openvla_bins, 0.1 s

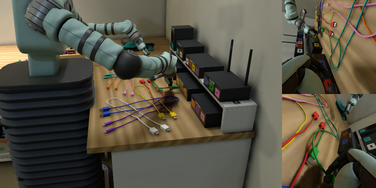R 141 -25 1239, 28 83 48, -2 -50 87, 0, tips 14 31 90, 16 44 92, 5 37 53. L 39 -219 1542, 52 69 50, -31 -39 86, 7, tips 14 -25 90, 15 -54 91, 5 -36 63. Base. Camera 531, -2 -90 -43

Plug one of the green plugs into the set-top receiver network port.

129 128 128 128 128 128 0 128 128 128 128 128 128 128 128 128 128 128 128 128 128 128 24 128 128 128 128 128 128 128 128 128 128 128 128
